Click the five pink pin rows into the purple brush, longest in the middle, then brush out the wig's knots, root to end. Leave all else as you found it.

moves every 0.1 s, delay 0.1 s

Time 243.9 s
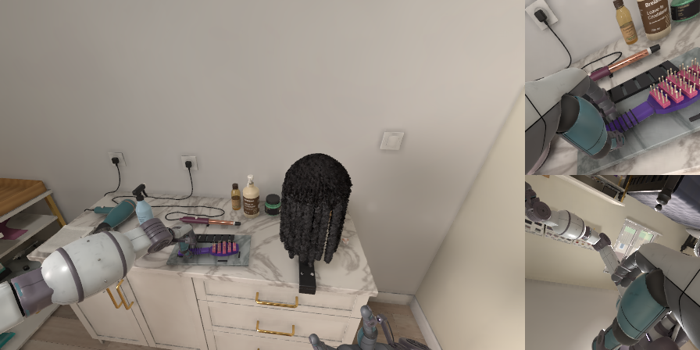C528 R540625312456410507413540470100t521497653i530618655m506618655e649612233 L426678414510599507501507400017t525461653i532423654m507425654e358602289 E506529

L500500500
L500500500499501500500
L500500500499502500500t506456479i501530487
L500500500500502499500
L500500500
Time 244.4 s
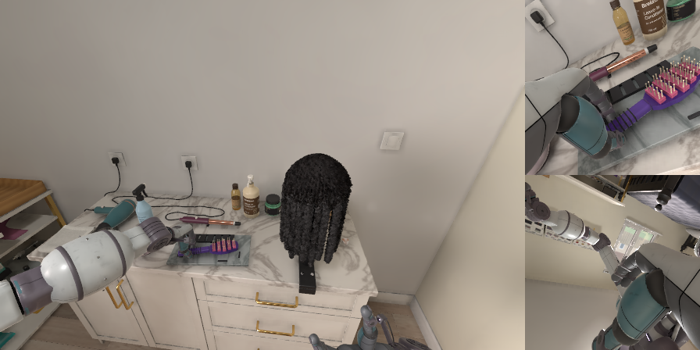C528 R540625312456410507413540470100t521497653i530618655m506618655e649612233 L426678414510599506498506400016t525461653i528422654m506426654e358601289 E506529

L500500500500501500500
L500501500500501500500
L500503500
L500505500t504456479i501531486m500510495
L500505500
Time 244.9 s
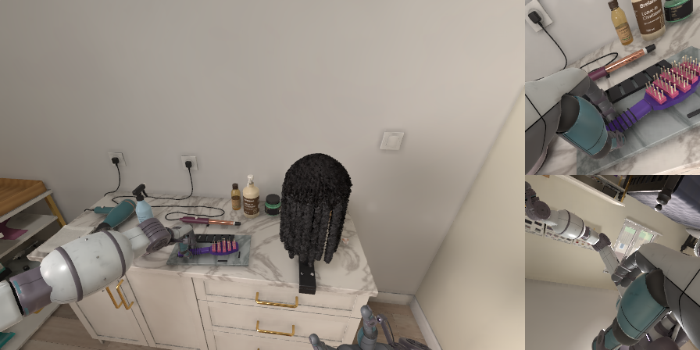C528 R540625312456410507413540470100t521497653i530618655m506618655e649612233 L426679414511599506497506400016t525461653i528422654m506426654e358601289 E506529

hold
hold
L500497500
L500492500
L500488500t503456479
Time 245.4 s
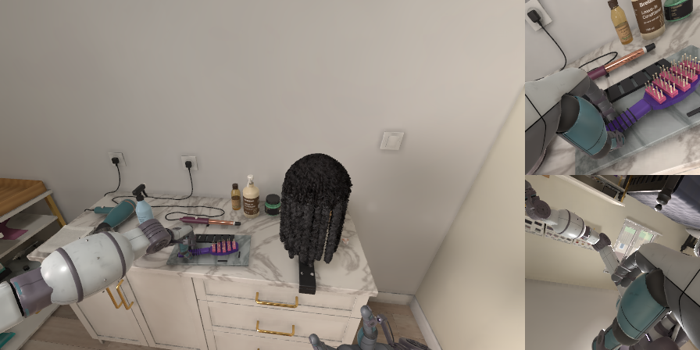C528 R540625312456410507413540470100t521497653i530618655m506618655e649612233 L426679414511599506497506400016t525461653i528422654m506426654e358601289 E506529

L500489500
L500494500
L500497500
hold
hold
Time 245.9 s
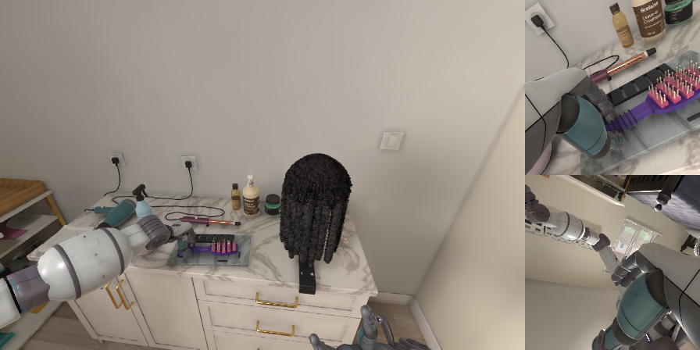C528 R540625312456410507413540470100t521497653i530618655m506618655e649612233 L426675414511599506496506400017t523461653i528422654m506425654e357600289 E506529

L500500500500501499500
hold
L499499499500501498500
L499499499500501498500t504457479
L499499499500502498500
L500500499500502498500
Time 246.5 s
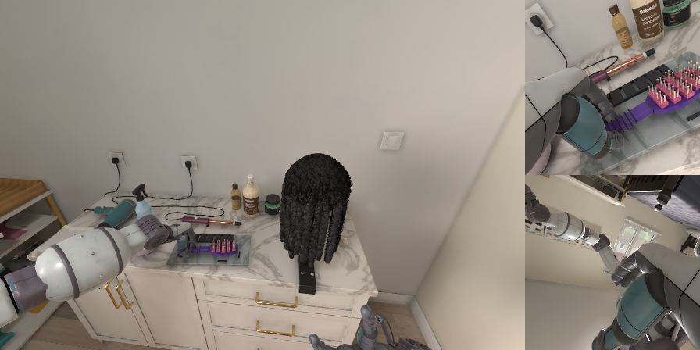C528 R540625312456410507413540470100t521497653i530618655m506618655e649612233 L426675413513599506495506400017t523461653i528422654m506425654e357599289 E506529

L500500499500501498500
L499500499500501498500
L499500499500501498500
L500499499500501498500
L500500499500501498500
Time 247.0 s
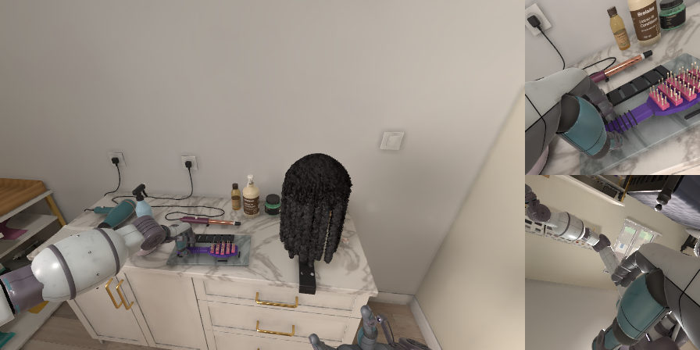C528 R540625312456410507413540470100t521497653i530618655m506618655e649612233 L426675413515599505493506400017t522460653i528422654m506424654e356599288 E506529

L500499499500501498500
L500500499500501498500
L500499500501501498500
L500500499500501498500
L500500499500501498500
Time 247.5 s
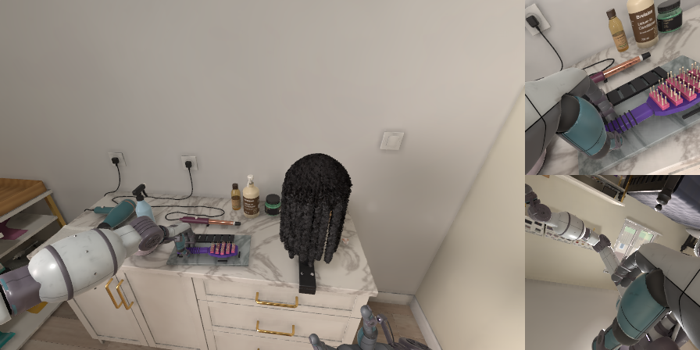C528 R540625312456410507413540470100t521497653i530618655m506618655e649612233 L426675413518598505491507401017t522460653i528422654m506424654e355598287 E506529

L499500499500502498500
hold
Lt504457480
L501499500500500499500
hold
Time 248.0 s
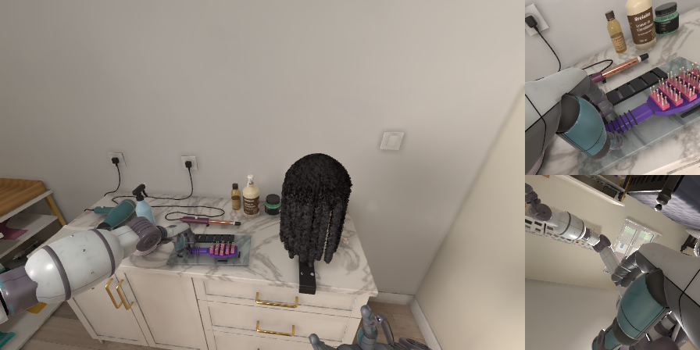C528 R540625312456410507413540470100t521497653i530618655m506618655e649612233 L426675412520598505489507401017t521460653i528422654m506424654e355598287 E506529

hold
L500499500500499501500
L500499500500498502500
L501499500501498503500
L501499500501498503500
